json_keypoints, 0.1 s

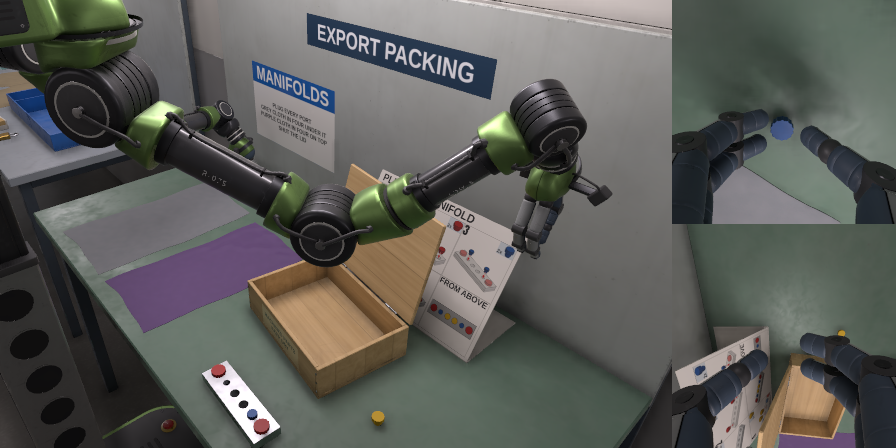R 534 -700 406, 0 0 -100, -100 -8 0, 26, tips 0 -22 146, 12 21 147, -12 20 146. L 666 392 34, 0 0 -100, 50 -87 0, 26, tips 0 22 145, 12 -21 146, -12 -21 147. Base. Camera -158 -1000 871, 56 63 -54, 75 -66 1
{"right": {"points": [533.6, -699.9, 525.6, 556.8, -697.9, 405.7, 511.2, -701.8, 405.6], "thumb": [0.0, -22.0, 145.7], "index": [11.5, 21.3, 146.7], "middle": [-11.5, 20.5, 146.4]}, "left": {"points": [665.7, 391.2, 153.7, 677.0, 371.6, 33.6, 654.0, 411.5, 33.8], "thumb": [0.0, 22.2, 145.3], "index": [11.5, -20.7, 146.2], "middle": [-11.5, -21.1, 146.6]}, "base": [0.0, 0.0, 0.000]}

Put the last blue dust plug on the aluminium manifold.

{"right": {"points": [533.3, -700.1, 525.6, 556.3, -698.2, 405.7, 511.0, -702.0, 405.6], "thumb": [0.0, -21.3, 145.8], "index": [11.5, 21.5, 146.4], "middle": [-11.5, 20.8, 146.5]}, "left": {"points": [665.9, 391.0, 143.4, 677.3, 371.7, 23.3, 654.5, 411.5, 23.5], "thumb": [0.0, 22.4, 145.3], "index": [11.5, -20.0, 146.2], "middle": [-11.5, -20.6, 146.5]}}
